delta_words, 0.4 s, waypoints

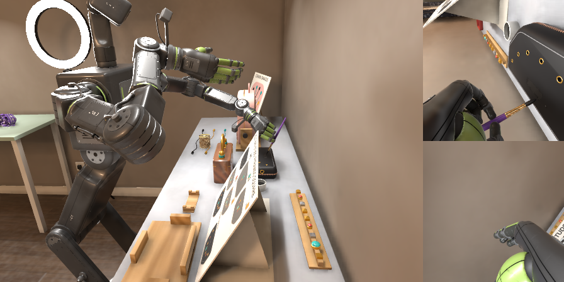R 33 68 856, 63 2 78, 71 38 -59, 96, tips 15 -12 123, 21 106 124, 4 106 125, -13 107 122, -28 104 102. L 259 452 1177, 81 57 -14, 15 3 99, 0, tips 18 -35 106, 19 -54 108, 7 -45 63, -10 -43 56, -22 -42 51. Base. Camera 577, -2 35 94, 100 5 0

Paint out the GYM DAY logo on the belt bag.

R right 1 tipaway 0 L right 1 down 7 near 2t499495498i501506496m500500500r499500500l500500500
